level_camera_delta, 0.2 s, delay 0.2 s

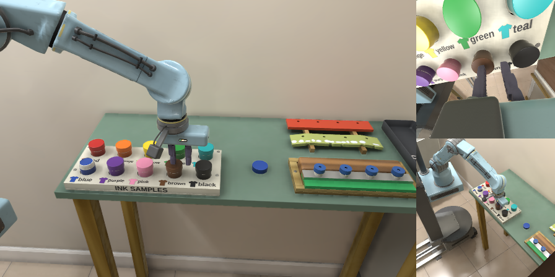R -76 467 603, 1 100 0, 99 -1 -11, 25. Base. Camera 535, 0 56 83, 100 0 0

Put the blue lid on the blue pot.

R534490510510510496521 B500500500
